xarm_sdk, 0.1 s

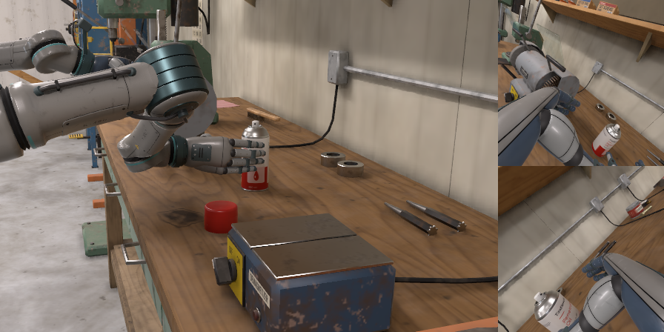R 652 -2 1004, 91 39 -16, 40 -92 1, 93, tips 15 -10 122, 21 103 119, 4 105 123, -13 106 119, -28 102 98. L 536 170 1124, 59 -67 -45, -75 -67 1, 93, tips 15 10 122, 21 -103 119, 4 -105 123, -13 -106 119, -28 -101 98. Camera -51 -987 1285, 58 77 -26, 80 -60 1
right.set_servo_cartesian([652.5, -1.7, 1003.9, 175.4, -80.8, 28.2])
right.set_gripper_position(850)
right.move_thumb(15.0, -9.8, 121.6)
right.move_index(20.7, 103.3, 118.7)
right.move_middle(3.6, 105.5, 123.2)
right.move_ring(-13.1, 105.8, 119.3)
right.move_little(-28.4, 101.9, 98.2)
left.set_servo_cartesian([535.6, 170.4, 1124.3, 179.3, -63.3, -47.7])
left.set_gripper_position(850)
left.move_thumb(15.2, 10.2, 122.2)
left.move_index(21.3, -103.0, 119.2)
left.move_middle(4.0, -105.0, 123.2)
left.move_ring(-12.5, -105.6, 119.4)
left.move_little(-28.1, -101.5, 98.4)

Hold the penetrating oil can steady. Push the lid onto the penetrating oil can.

right.set_servo_cartesian([625.3, -25.2, 1020.7, 177.1, -72.5, 26.5])
right.move_thumb(14.9, -10.1, 121.6)
right.move_middle(3.6, 105.7, 123.2)
right.move_ring(-12.9, 105.4, 119.6)
right.move_little(-28.4, 101.5, 98.7)
left.set_servo_cartesian([556.5, 161.9, 1101.5, 178.5, -65.7, -48.7])
left.move_thumb(15.4, 10.0, 122.5)
left.move_index(21.3, -103.3, 119.4)
left.move_middle(4.1, -105.4, 123.4)
left.move_ring(-12.5, -105.5, 119.4)
left.move_little(-28.2, -101.5, 98.1)
